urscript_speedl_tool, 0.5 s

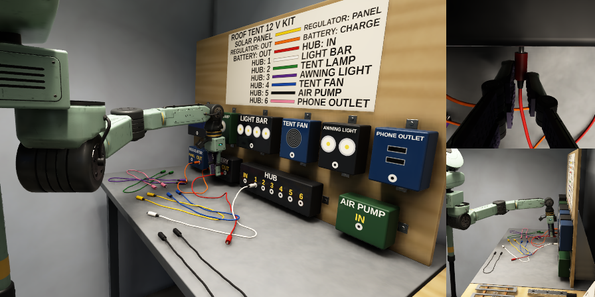R -15 283 1107, 10 99 6, 57 -1 -82, 11. Base. Camera 350, 1 16 99, 100 -5 0

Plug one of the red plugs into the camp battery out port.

speedl(in_tool([0.028, 0.002, 0.002, 0.01, 0.06, 0.00]), a=5)
rq_move(255)
set_base([-0.001, 0.000, 0.002])
